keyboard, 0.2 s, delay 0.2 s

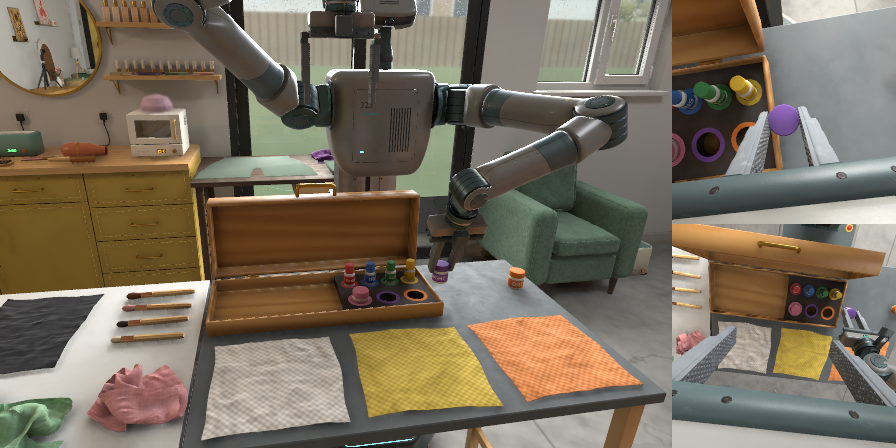R 9 89 984, 0 100 0, 99 0 15, 128. L 273 502 1023, -6 91 42, 99 -1 16, 39. Base. Camera 600, 0 36 93, 100 -1 0

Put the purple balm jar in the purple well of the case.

L> a23 f1 s7 x8
